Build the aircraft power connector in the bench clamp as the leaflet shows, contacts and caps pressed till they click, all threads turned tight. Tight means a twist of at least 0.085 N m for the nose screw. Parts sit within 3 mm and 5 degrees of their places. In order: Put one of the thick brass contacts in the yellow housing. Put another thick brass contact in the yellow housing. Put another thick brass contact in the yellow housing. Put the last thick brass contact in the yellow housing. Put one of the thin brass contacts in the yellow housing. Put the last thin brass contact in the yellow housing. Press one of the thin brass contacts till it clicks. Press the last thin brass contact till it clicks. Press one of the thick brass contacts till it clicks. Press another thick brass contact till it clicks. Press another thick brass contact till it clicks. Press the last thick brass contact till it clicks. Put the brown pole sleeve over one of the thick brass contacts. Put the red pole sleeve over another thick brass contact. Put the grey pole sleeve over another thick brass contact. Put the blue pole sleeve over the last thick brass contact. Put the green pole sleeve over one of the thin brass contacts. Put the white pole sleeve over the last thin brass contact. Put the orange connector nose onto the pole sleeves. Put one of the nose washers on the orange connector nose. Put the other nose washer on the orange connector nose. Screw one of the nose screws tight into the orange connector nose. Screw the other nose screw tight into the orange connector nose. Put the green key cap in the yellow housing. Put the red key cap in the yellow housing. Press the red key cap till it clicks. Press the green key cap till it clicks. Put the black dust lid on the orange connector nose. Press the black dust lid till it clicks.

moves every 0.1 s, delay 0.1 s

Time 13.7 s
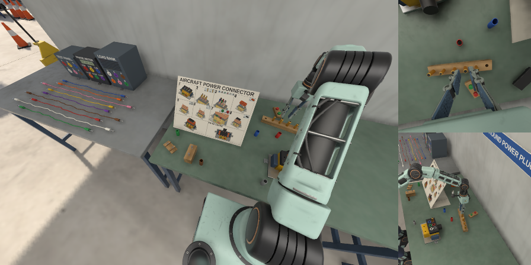C554 R624638383499600499405500532026e576542315

R501502502
hold
hold
hold
R500500500
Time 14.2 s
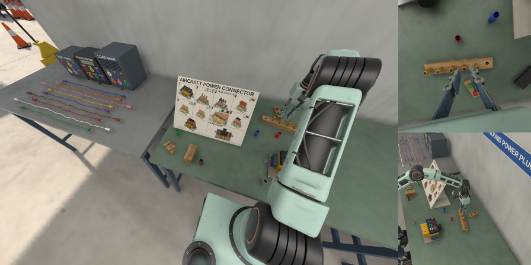C554 R625640385500600500405500532026e577544317

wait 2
R501508499
R501516499
R500520500
R500517500501500499500
R500515500
